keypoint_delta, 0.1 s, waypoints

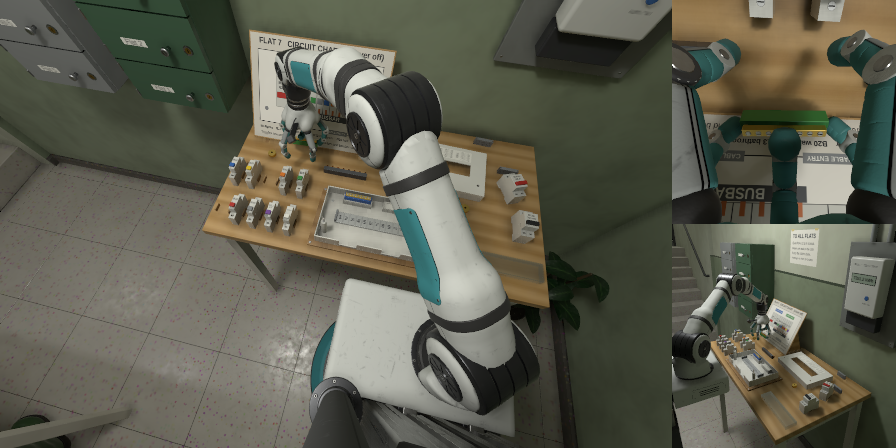R -97 679 616, 0 100 0, -43 0 90, 73, tips 0 -65 147, 62 -20 147, 29 37 147, 13 -17 93, -44 -16 147. Base. Camera 760, 0 90 44, 100 0 0

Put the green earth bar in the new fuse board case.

R580490440494500513506500487t500500500i500500500m484486495r500500500l517510495 B500500500
